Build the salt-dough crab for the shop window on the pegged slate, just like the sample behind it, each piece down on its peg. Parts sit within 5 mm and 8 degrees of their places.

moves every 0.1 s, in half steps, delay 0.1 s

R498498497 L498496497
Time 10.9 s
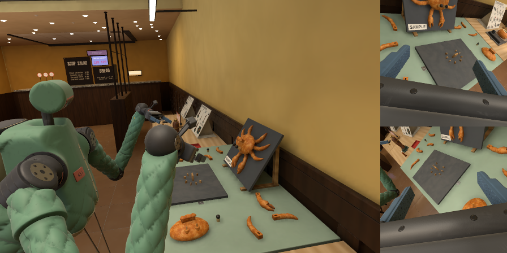C513 R496568441527545585584532456110e449650338 L458581619576534444449479417110e357673642

R498496497 L498494497
R498490497e501494504 L499490498e501490502
R498482497e501486504 L499482498e500482500
R498474497e500478503 L496472498e502476499
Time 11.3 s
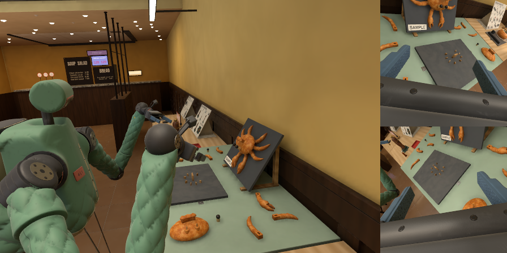C513 R496567440527545585584532456110e449650338 L458580619576534444449479417110e357672642

R498468497e500472503 L496466498e503468500
R499460498e500464503 L498460497e501460502
R499454498e502458503 L498452497e502454503
R498446497e507452503 L498444497e505448506
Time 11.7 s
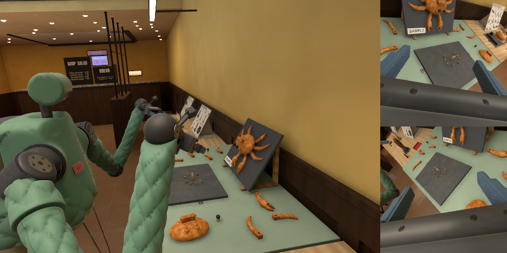C513 R496559441527545585584532456110e449643337 L458573619576534444449479417110e357665642

R496444498e507452503 L499444498e506448508
R496446498e505454504 L499446498e505448506
R498454497e501460504 L498454497e501456502
R498456497e500462503 L498454497e501458502
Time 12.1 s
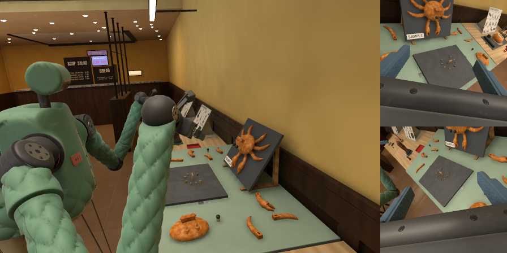C513 R495548441527545585584532456110e450632337 L458562619576534444449479417110e357654643

R498456497e500460503 L496454498e503456500
R498456497e500460503 L496454498e503456500
R498454497e502458503 L498452497e501454502
R498456497e501462504 L498456497e501456502
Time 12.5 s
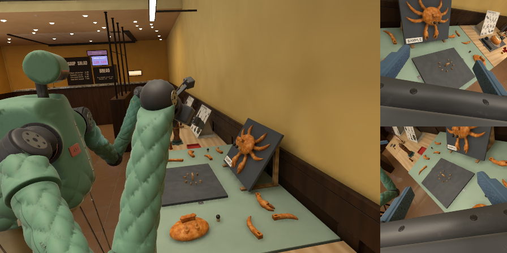C513 R496539440527545585584532456110e450623337 L458552619576534444449479417110e357645643

R498456497e502460503 L498456497e504456502
R499456498e502462503 L499456498e504458502
R498458497e501462504 L499456498e503458500
R496460498e498464504 L498458497e500458500
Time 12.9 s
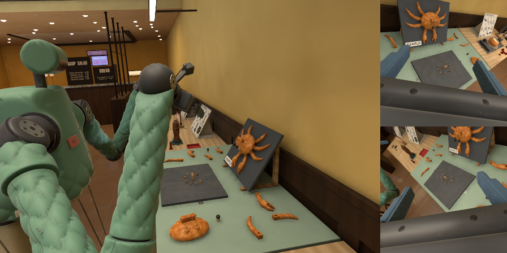C513 R496530441527545585584532456110e450614337 L458543619576534444449479417110e357636643

R496456498e500460503 L496454498e501456502
R498456497e501460502 L496454498e503456500
R498454497e502460503 L498454497e504454502
R498456497e501462504 L498456497e501456502
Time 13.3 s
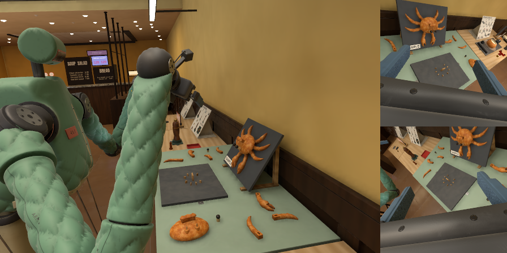C513 R496521441527545585584532456110e450605337 L458534619576534444449479417110e357627643

R498456497e501462504 L498454497e502456503
R498454497e502460503 L498452497e504454502
R498452497e502458503 L498452497e504454502
R498454497e500460503 L498454497e501456502
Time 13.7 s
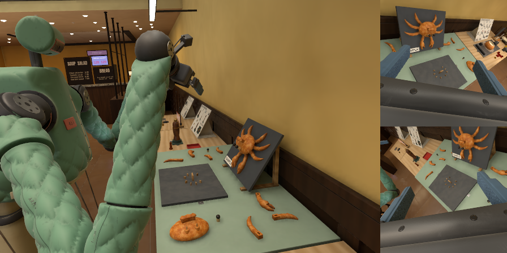C513 R496513441527545585584532456110e450596337 L458526619576534444449479417110e357618643

R498458497e500462503 L496456498e500458500
R498456497e501462504 L496454498e501456502
R498456497e501460504 L498454497e504456502
R496456498e502460503 L498454497e504456502
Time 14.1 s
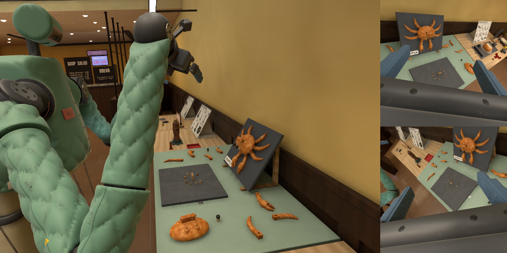C513 R496503441527545585584532456110e450586337 L458516619576534444449479417110e357609643

R496456498e502460503 L498454497e502456503
R498454497e502460503 L498454497e502454503
R496458495e501464504 L498458497e503458500
R496460495e498466504 L498460497e502460499
